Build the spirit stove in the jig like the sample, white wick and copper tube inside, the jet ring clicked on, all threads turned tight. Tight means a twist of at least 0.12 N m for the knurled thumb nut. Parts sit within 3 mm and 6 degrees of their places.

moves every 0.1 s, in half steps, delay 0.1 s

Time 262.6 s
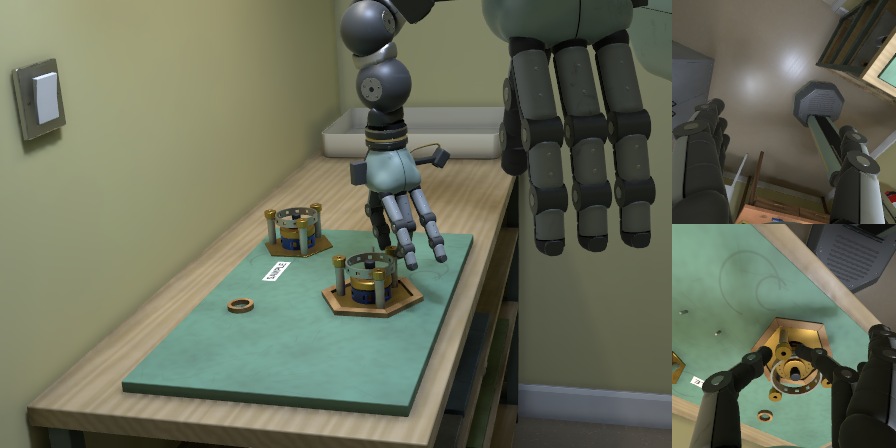C518 R513610561500600500544500410026t500477645i523597634m500521646r477595635e542505620 L526537382499600500493500600126t500576645i523426647m500426647r477426647e598443365

R501484501i500504497
R500484500i500502498
hold
R503496500
hold
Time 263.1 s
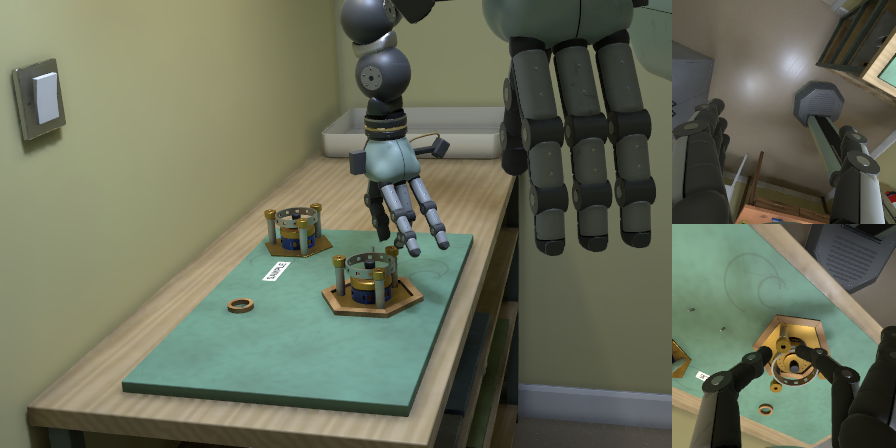C518 R513606561500600500544500410026t500477645i523602630m500521646r477602629e543504620 L526537382499600500493500600126t500576645i523426647m500426647r477426647e598443365

hold
R503500500500452500500t500502500m500499501e496494499
R503500500500404500500t500505500m500496501
R503498500500386500500m500496500
R501498501499386501500t500505500m500494500e499492499
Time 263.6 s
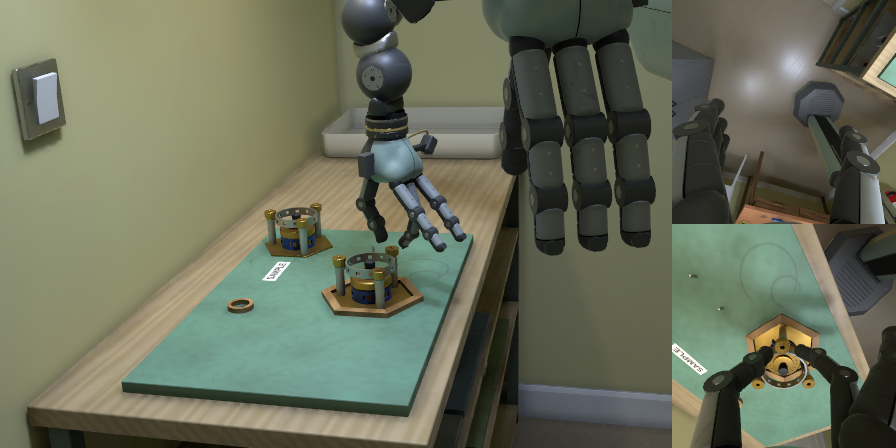C518 R513607561500600500579500439022t500479645i523602629m500519647r477602629e542503620 L526537382499600500493500600126t500576645i523426647m500426647r477426647e598443365

R501498501499384501500t500505500m500494500
R501498501500384500500t500505500m500495500
R501498501500384500500t500505500m500494500e496494496
R501500501499384499500t500505500m500494500
R501500501499384499500t500505500m500494500
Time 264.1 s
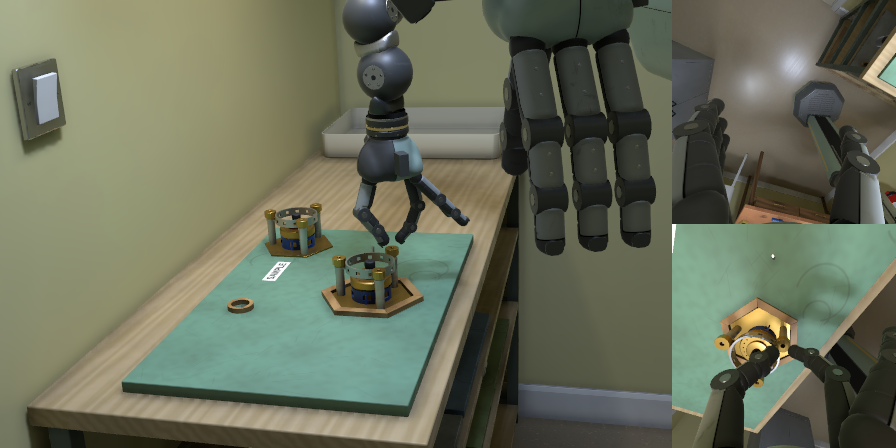C518 R513606561500600500591500541008t500486645i523602629m500512647r477602629e542501620 L526537382499600500493500600126t500576645i523426647m500426647r477426647e598443365

R501500501500382500500t500505500m500494500e494492498
R501498501500386500500t500505500
R501498501500386500500t500503500m500498499
R501498501500384500500t500506498i500499501m500490496r500499501e494492498
R500498500499382499500t500513494i500496504m500479489r500497503
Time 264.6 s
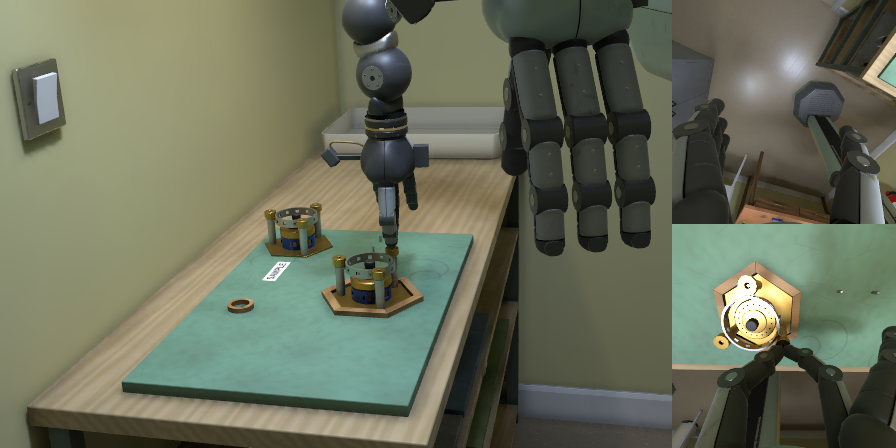C518 R513607561500600500506500600000t500491645i523602629m500506647r477602629e541500619 L526537382499600500493500600126t500576645i523426647m500426647r477426647e598443365

R500498500499384499500t500514493i500494505m500477488r500492506
R503500500500394500500t500508496i500494505m500488494r500492506e496490496
R503500500500432500500t500502499i500494505m500496498r500494505
R500498500i500494505r500493505
R501498501500496500500i500493505m500496498
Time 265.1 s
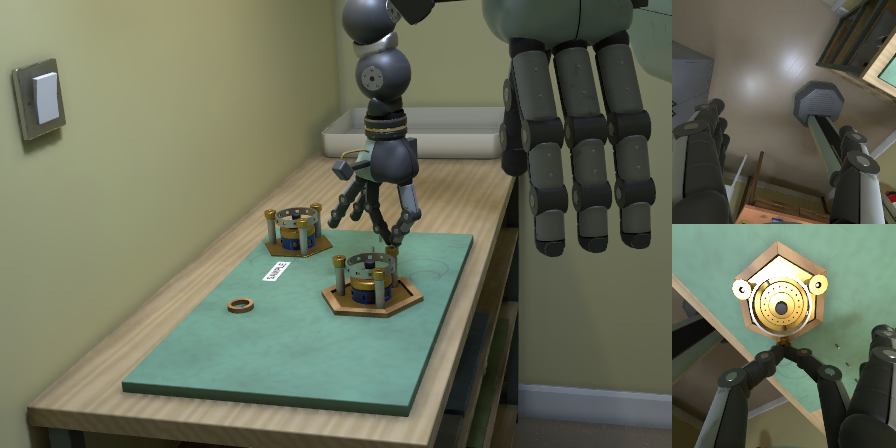C518 R513607561500600500429500571000t500492645i523596635m500505647r477595636e540498618 L526537382499600500493500600126t500576645i523426647m500426647r477426647e598443365

Ri500499501r500499501
Rt500502498i500502498r500500499
Ri500505496r500506496
Ri500504497m500495498r500507495
Rt500503499m500495498r500509493
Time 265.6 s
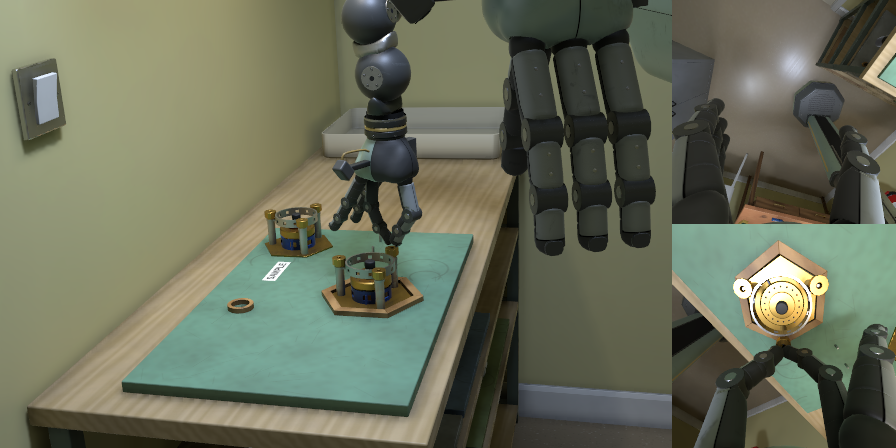C518 R513607561500600500429500571000t500491644i523592638m500505646r477595635e540498618 L526537382499600500493500600126t500576645i523426647m500426647r477426647e598443365

hold
Ri500504496m500495498r500504496
Rt500504499i500504496m500494498
Ri500504496
Ri500504496
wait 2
R500508500
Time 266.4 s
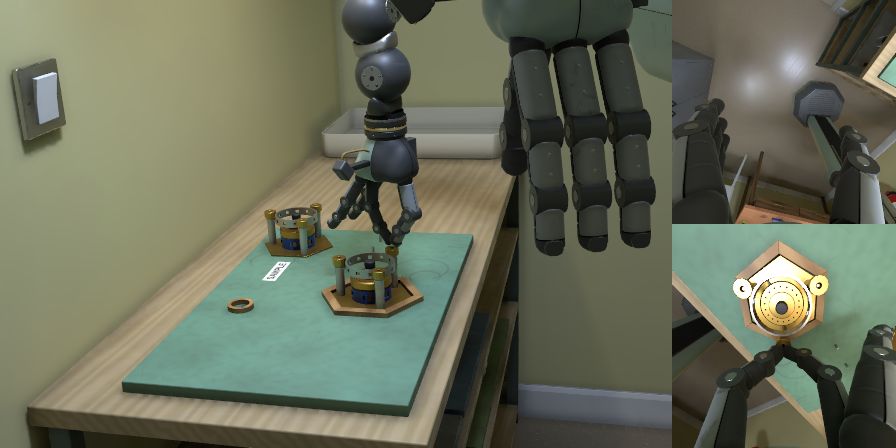C518 R513607561500600500429500571000t500491645i523596635m500505647r477597634e540498618 L526537382499600500493500600126t500576645i523426647m500426647r477426647e598443365

R500516500499508501500
R501512501500548500500
R503510503500592500500
R503510503500614500500
R504510501500618500500e499506499
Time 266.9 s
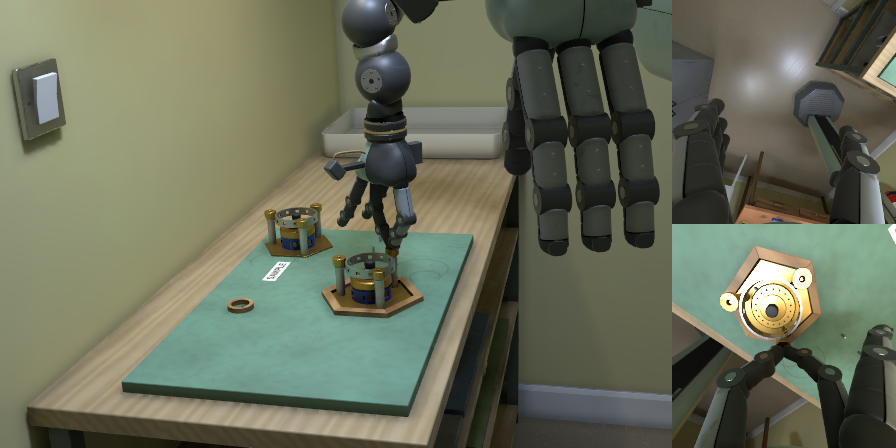C518 R513608561500600500458500591000t500491645i523596635m500505647r477597634e541499619 L526537381499600500493499600126t500576645i523426647m500426647r477426647e598443365

R504510501501618501500
R504510501501618501500
R504510501500620500500
R506510500500618500500
R506510500501618499500e494506498
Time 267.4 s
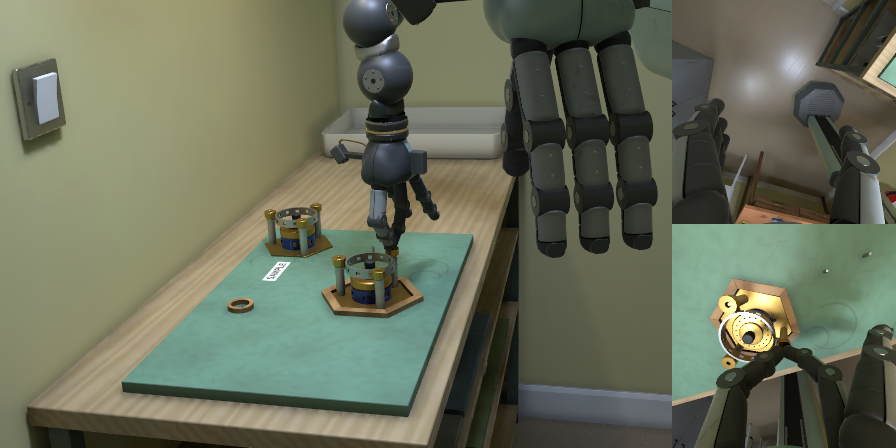C518 R513608561499600500561501579000t500491645i523596635m500505647r477597634e542501620 L526537381499600500493499600126t500576645i523426647m500426647r477426647e597443365

R504510498501618499500
R504510498500618500500
R504510498500618500500
R504508498500618500500e496508496
R504508498499618499500e497504497
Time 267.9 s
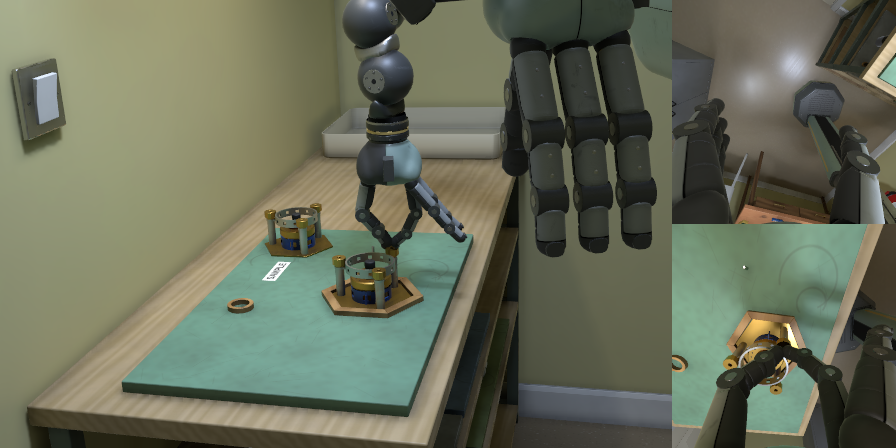C518 R513608561499600500598501482000t500491644i523596635m500505646r477597634e542503620 L526537382499600500493500600126t500576645i523426647m500426647r477426647e597443365

R504508498499618499500
R504508498500618500500
R504508498500618500500
R503508500499618499500e499506499
R503508500499618499500
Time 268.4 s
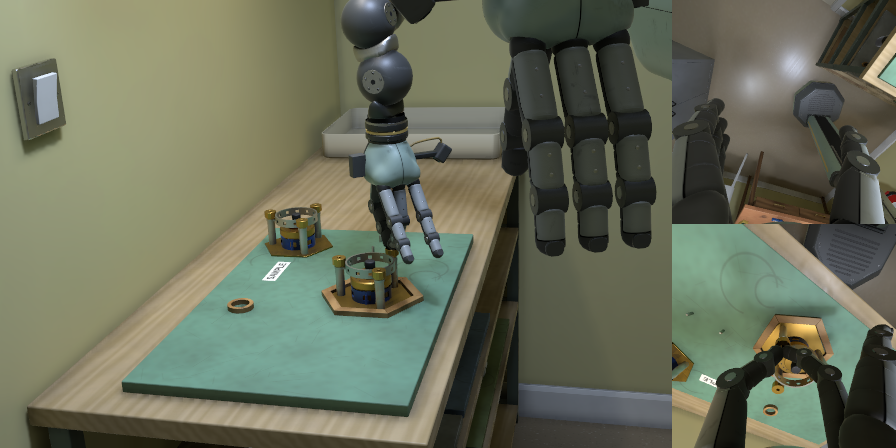C518 R512608560499600500519501402000t500491645i523596635m500504646r477597634e542505620 L526537382499600500493500600126t500576645i523426647m500426647r477426647e598443365

R503508500500618500500
R503508500500618500500
R503508500500620500500e500510500
R504508501499620501500e503508500
R504508498499618501500e504506504
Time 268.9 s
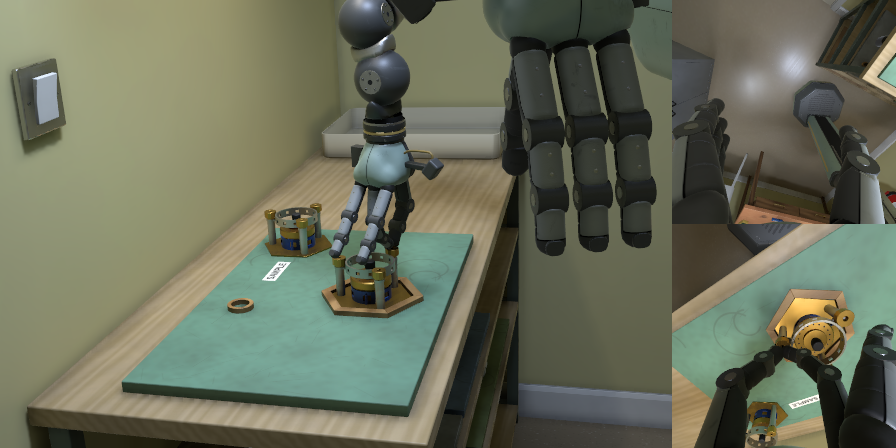C518 R512608561500600501428500430000t500491645i523596635m500504646r477597634e542507620 L526537382499600500493500600126t500576645i523426647m500426647r477426647e598443365

R504508498499618501500e503506503
R503508500500610500500e500508500
R503508500500570500500
R503508497499528501500
hold
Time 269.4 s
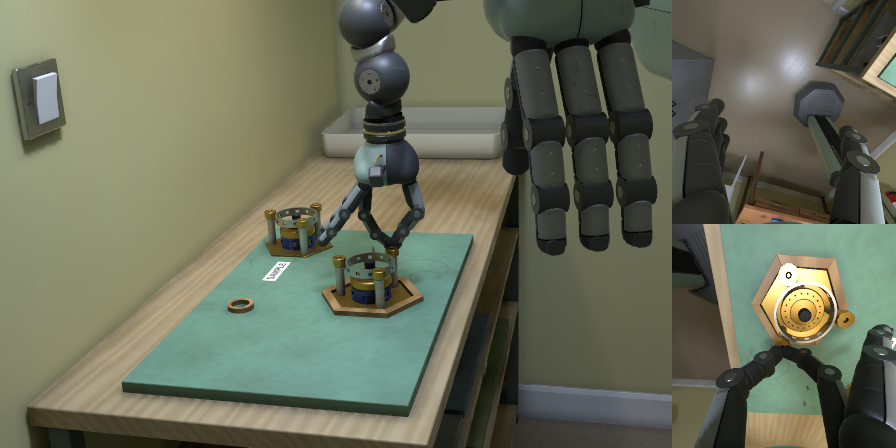C518 R512608561500600501401500517000t500491645i523596635m500504646r477597634e543507620 L526537382499600500493500600126t500576645i523426647m500426647r477426647e598443365

hold
R501500499
R503494497500492500500
R503492497500452500500
R503494497499408499500
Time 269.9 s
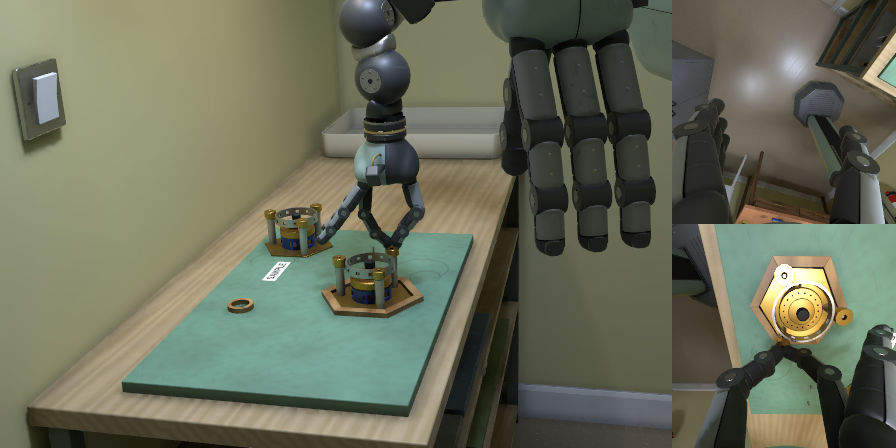C518 R512607561500600500401500513000t500491645i523596635m500505647r477597634e544507620 L526537382499600500493500600126t500576645i523426647m500426647r477426647e598443365

R504498498499388499500e494490498
R503498500500382500500
R501498499500382500500
R503500500500384500500
R503500500499384499500
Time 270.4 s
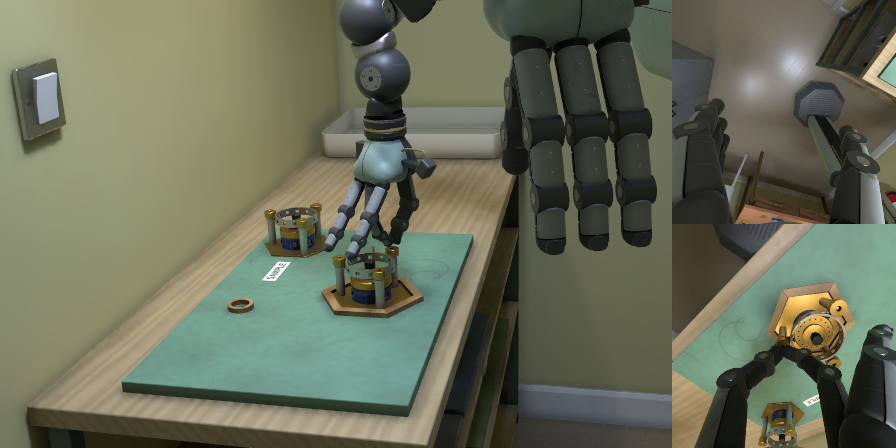C518 R512607560500600500439500421000t500491645i523596635m500505647r477597634e543506620 L526537382499600500493500600126t500576645i523426647m500426647r477426647e598443365

R506498500499382499500e497490500
R506498500500382500500
R503498500500384500500
R503500500500384500500
R503500503499384499500e497494497
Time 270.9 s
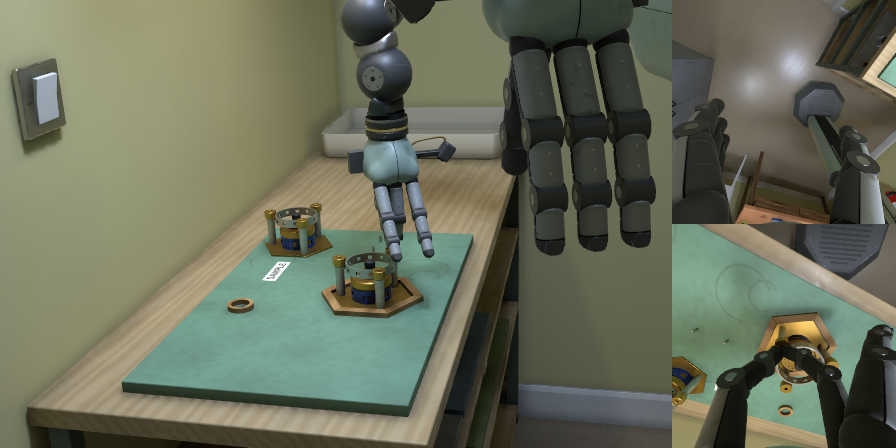C518 R513607560500600500533500406000t500491645i523596635m500505647r477597634e542505620 L526537382499600500493500600126t500576645i523426647m500426647r477426647e598443365

R503500503499382499500
R501498501499384501500
R503498503499384501500e499492499
R503498503500384500500
R501500501500382500500
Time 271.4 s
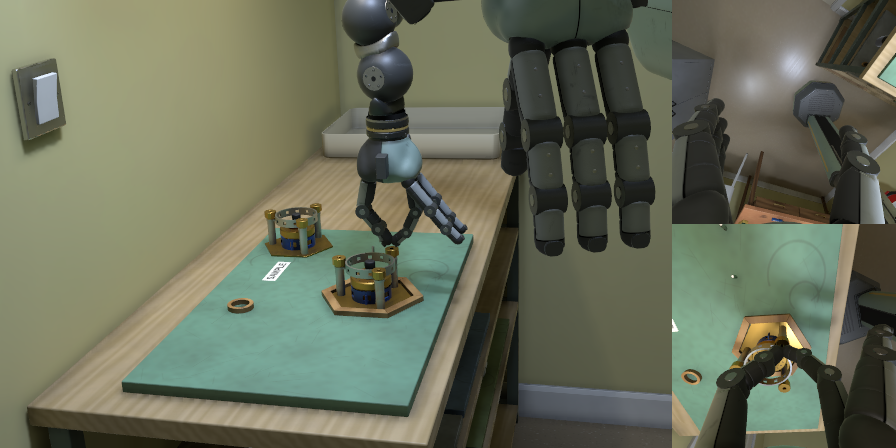C518 R513607561500600500599500485000t500491645i523596635m500505647r477597634e543503620 L526537382499600500493500600126t500576645i523426647m500426647r477426647e598443365

R501500501500384500500e494492495
R500500503500384500500
R500498503499384499500
R501500501499384499500
R501498501500382500500e494492498
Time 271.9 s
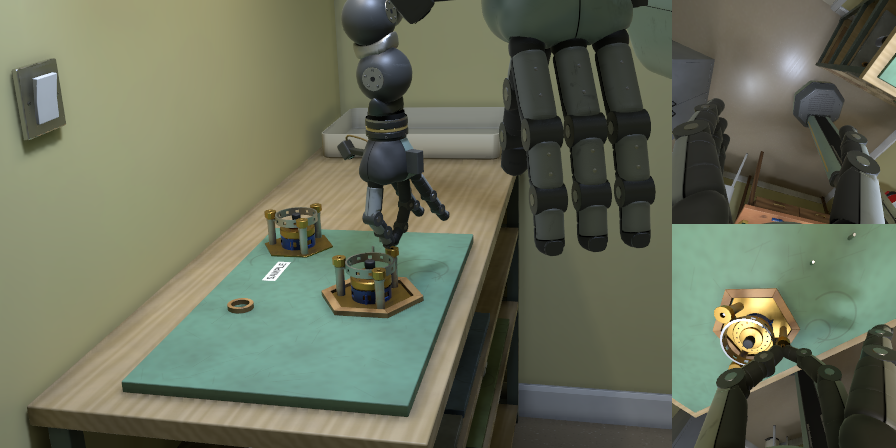C518 R513607561500600500559500581000t500491645i523596635m500505647r477597634e542501620 L526537382499600500493500600126t500576645i523426647m500426647r477426647e598443364

R501498501500384500500
R500498500500384500500
R500498500499384499500e493490496
R500500500499392499500
R500500500500432500500
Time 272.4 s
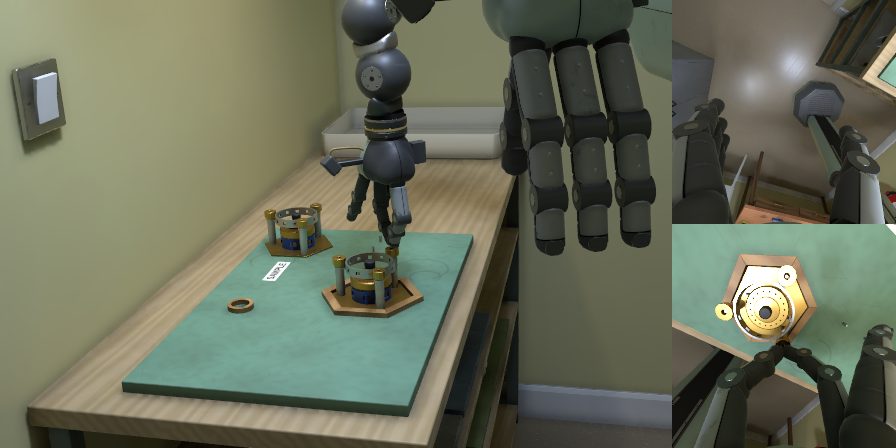C518 R513607561500600500446500584000t500491645i523596635m500505647r477597634e541499619 L526537382499600500493500600126t500576645i523426647m500426647r477426647e598443365

hold
hold
hold
R503506500499500501500
R503514500499508501500
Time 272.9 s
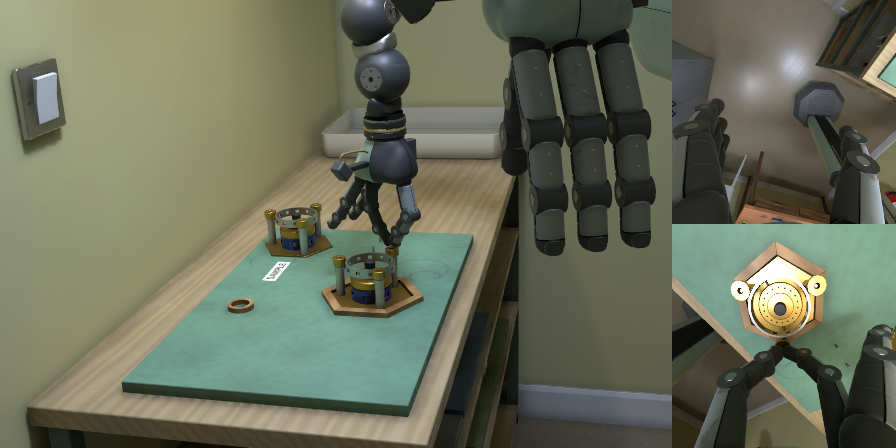C518 R512607561500600500431500572000t500491645i523596635m500505647r477597634e540499619 L526537382499600500493500600126t500576645i523426647m500426647r477426647e598443365

R503512503500548500500
R503510503500592500500
R503510503500614500500e500510500
R504510501500618500500e497506497
R504510501500618500500e499508499
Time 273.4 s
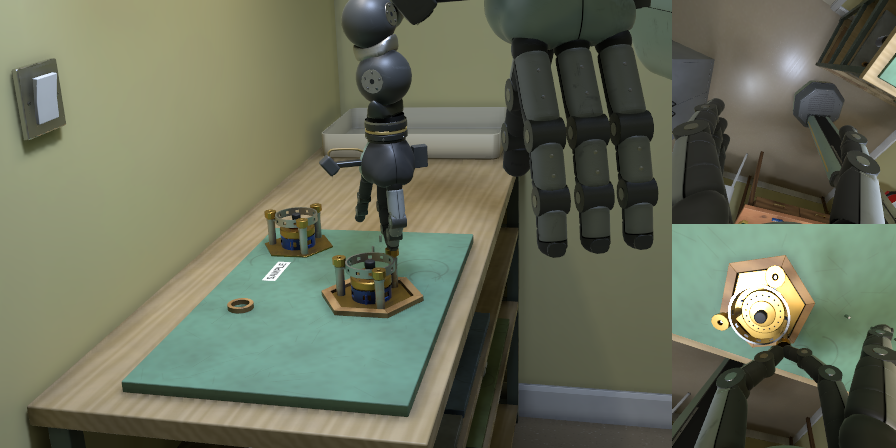C518 R513608561500600500490500599000t500491645i523596635m500505647r477597634e541501619 L526537381499600500493499600126t500576645i523426647m500426647r477426647e598443365

R504510501500620500500e500510500
R506510500501620499500
R506510500501620499500
R506510500501618499500
R506508500500618500500e499506499
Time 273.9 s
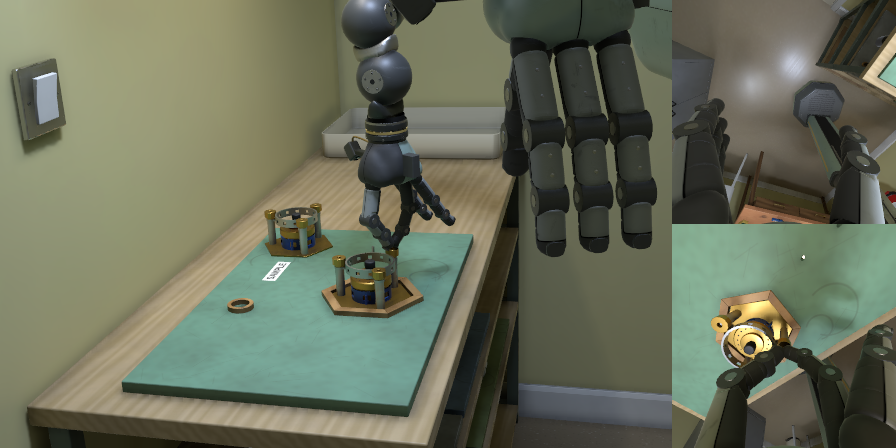C518 R513608561500600500584500554000t500492644i523596635m500505646r477597634e542503620 L526537382499600500493500600126t500576645i523426647m500426647r477426647e598443365

R506508500500618500500
R506508500501618499500
R504508498501618499500
R504508498500618500500
R504508498500618500500e497508497
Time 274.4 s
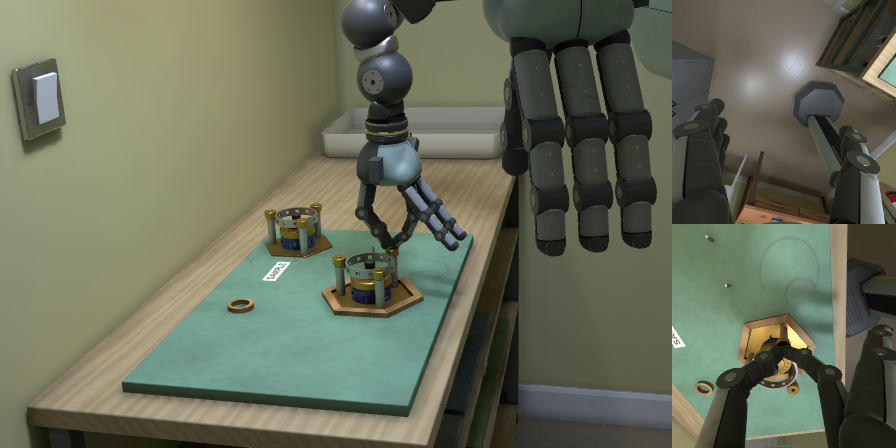C518 R513608561499600500587501450000t500491644i523596635m500505646r477597634e542504620 L526537382499600500493500600126t500576645i523426647m500426647r477426647e598443365

R504508498499618499500e496502496
R503508500499618499500
R503508500500618500500
R503508500500618500500
R503508500499618499500
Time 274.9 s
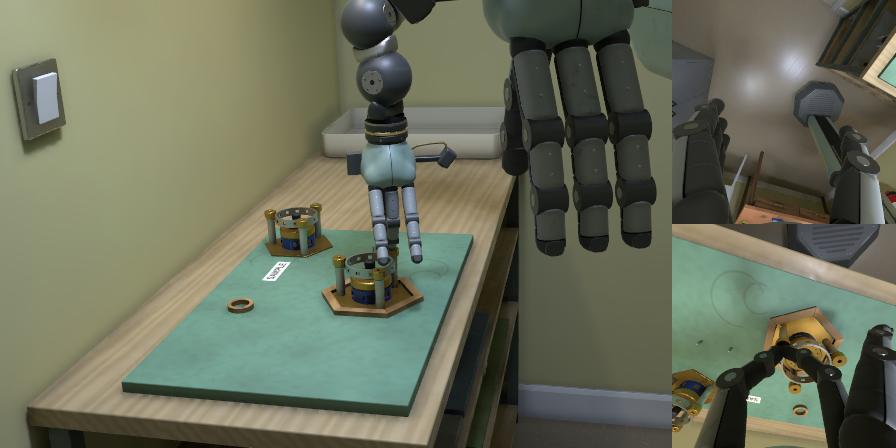C518 R512608560499600501496501400000t500491645i523596635m500504646r477597634e543506620 L526537382499600500493500600126t500576645i523426647m500426647r477426647e598443365

R503508500499618499500e500506500
R503508500500618500500e499506499
R503508500500618500500e500506500
R503508500500618500500
R503508500499618501500
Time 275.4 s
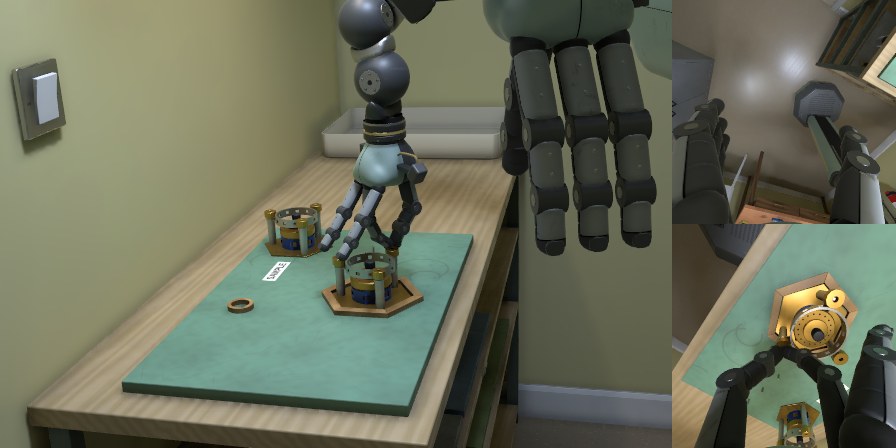C518 R512608561500600500409500458000t500491645i523596635m500504646r477597634e543507620 L526537382499600500493500600126t500576645i523426647m500426647r477426647e598443365

R503508500499610501500
R503508500500570500500
hold
hold
hold
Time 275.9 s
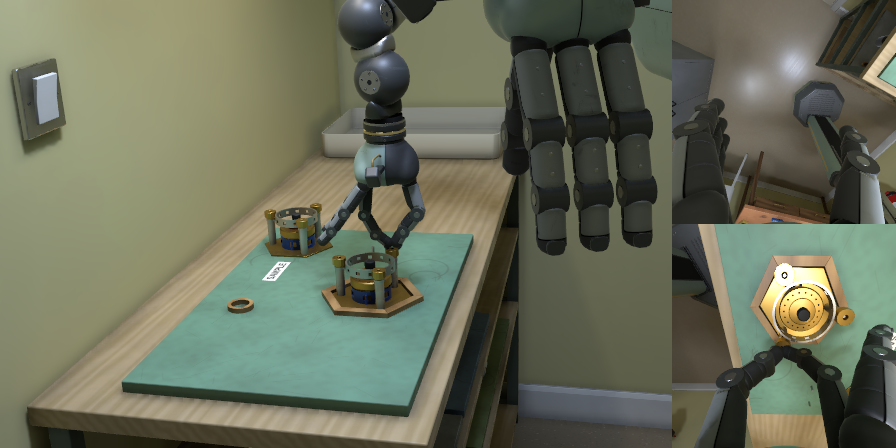C518 R512608561500600500402500520000t500491645i523596635m500504646r477597634e544509621 L526537382499600500493500600126t500576645i523426647m500426647r477426647e598443365

R501500499
R501492499499494501500
R501492499499454501500e497492497
R503494497500408500500e491490495
R503498497500386500500
R503498497500384500500
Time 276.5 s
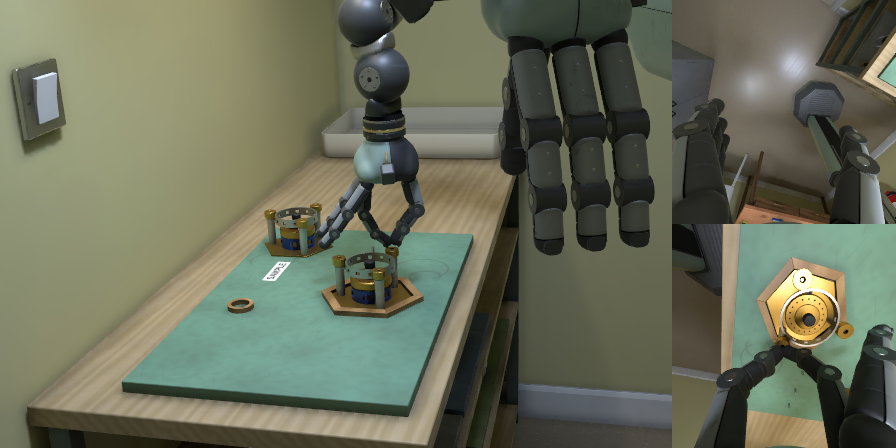C518 R512607561500600500401500485000t500491645i523596635m500505647r477597634e544507620 L526537382499600500493500600126t500576645i523426647m500426647r477426647e598443365

R503498500500384500500e494492498
R503498500499384499500
R503500500499384499500
R503500500500384500500
R504500501500384500500e496490499
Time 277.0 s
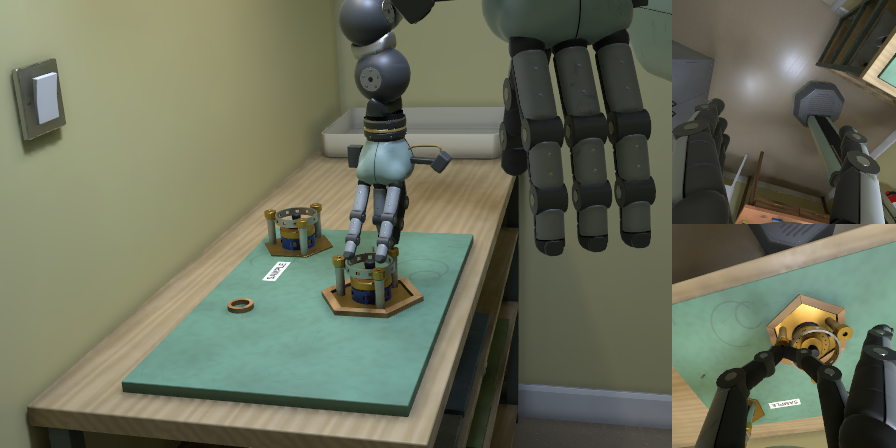C518 R512607560500600500467500405000t500491645i523596635m500505647r477597634e543506620 L526537382499600500493500600126t500576645i523426647m500426647r477426647e598443365

R506498500499382499500
R503498500499384499500
R501500501500386500500
R503500503499384501500
R504498501497382500500e499490499
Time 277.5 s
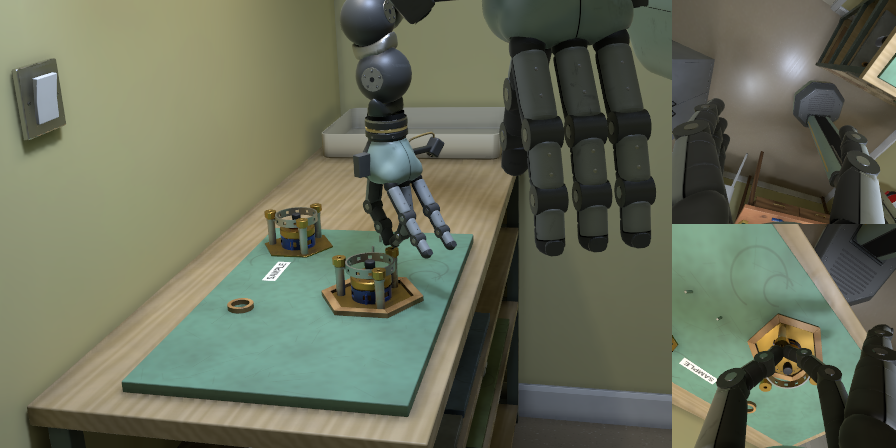C518 R513607560500600500568500427000t500491645i523596635m500505647r477597634e543505620 L526537382499600500493500600126t500576645i523426647m500426647r477426647e598443365

R503498503500384500500
R501498501500384500500
R503500503500384500500
R500500503500384500500e496490499
R500500503500384500500
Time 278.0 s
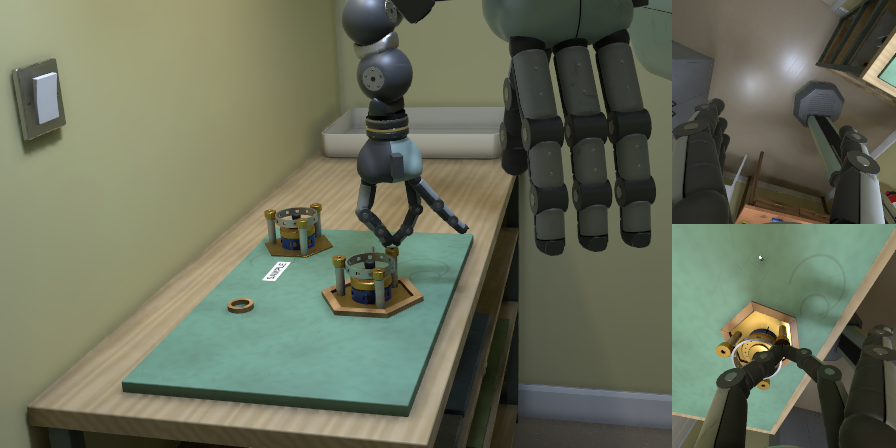C518 R513607561500600500596500528000t500491645i523596635m500505647r477597634e543504620 L526537382499600500493500600126t500576645i523426647m500426647r477426647e598443365

R500498500500384500500
R501500501499384499500
R501498501499384499500e497492500
R501498501500384500500
R500498500500384500500
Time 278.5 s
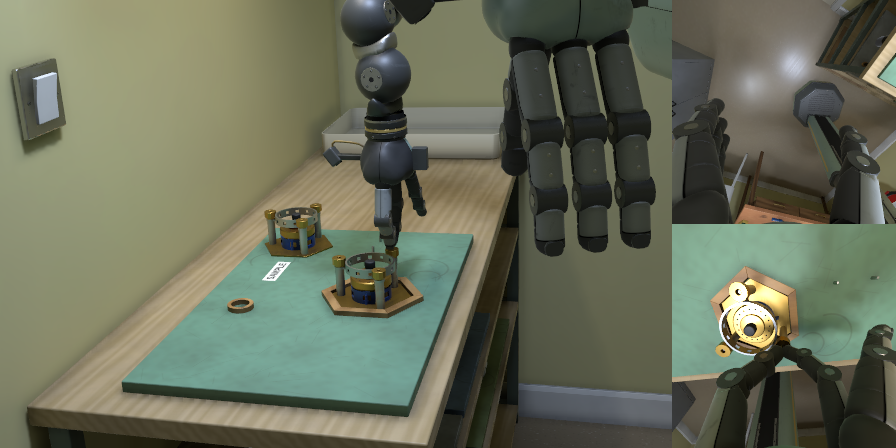C518 R513607561500600500521500598000t500491645i523596635m500505647r477597634e542502620 L526537382499600500493500600126t500576645i523426647m500426647r477426647e598443365

R500500500499384499500e494492498
R500500500499390499500
R500498500499430501500
hold
hold
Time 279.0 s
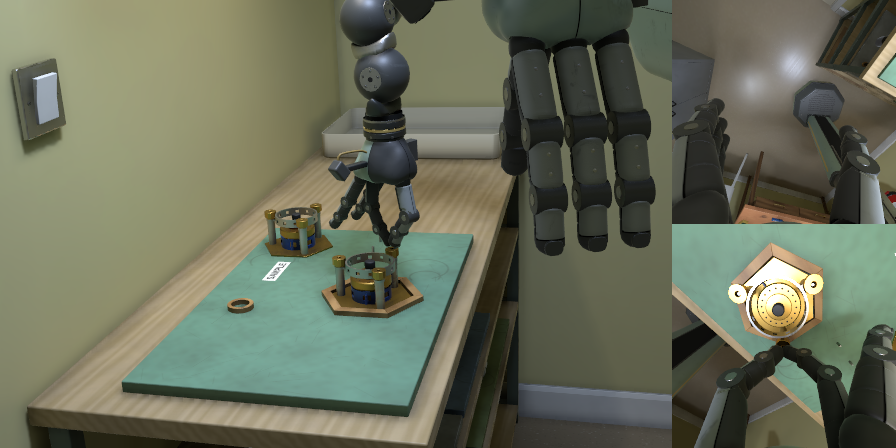C518 R512607561500600500432500573000t500491645i523596635m500505647r477597634e541500619 L526537382499600500493500600126t500576645i523426647m500426647r477426647e598443365

hold
R503508500
R503516500500508500500
R503512500500548500500
R504510501500592500500e497506497
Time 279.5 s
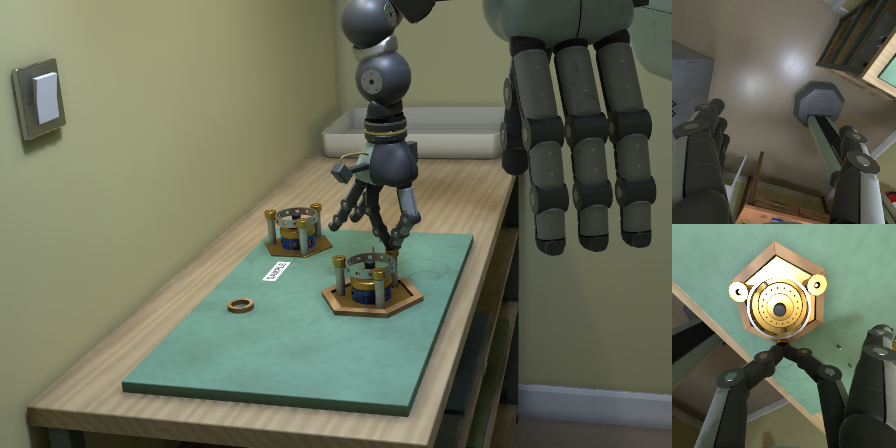C518 R512608561500600500433500574000t500491645i523596635m500505647r477597634e541501619 L526537382499600500493500600126t500576645i523426647m500426647r477426647e598443365

R503510503500612500500
R504510501501618499500
R504510501501618499500
R504510501500618500500
R506510500501618501500e499510499
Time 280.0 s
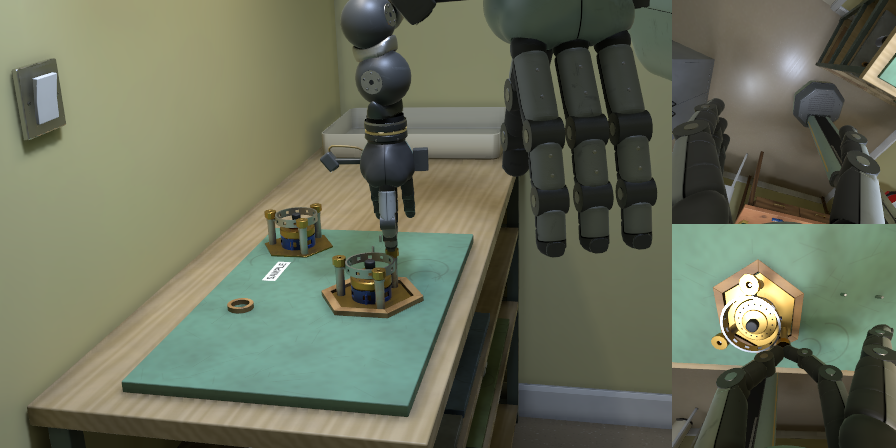C518 R513608561500600500535500594000t500491644i523596635m500505647r477597634e542503620 L526537382499600500493500600126t500576645i523426647m500426647r477426647e598443365

R506510500501620501500e494504495
R506510500500618500500
R504510498499618499500
R504510498500618497500
R504508498501620499500
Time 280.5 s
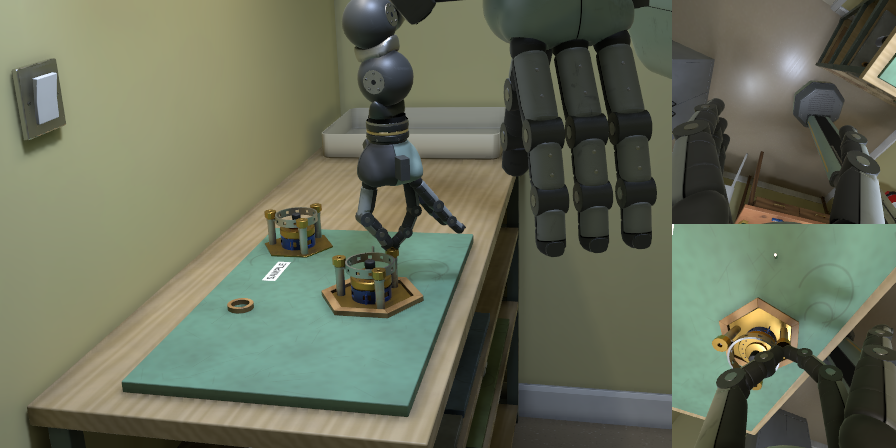C518 R513608561499600500597501523000t500491644i523596635m500505646r477597634e543504620 L526537382499600500493500600126t500576645i523426647m500426647r477426647e597443364

R504508498500618500500e497506497
R504508498500618500500e497506497
R504508498500618500500e499508499
R503508500500618500500e497506497
R503508500500618500500
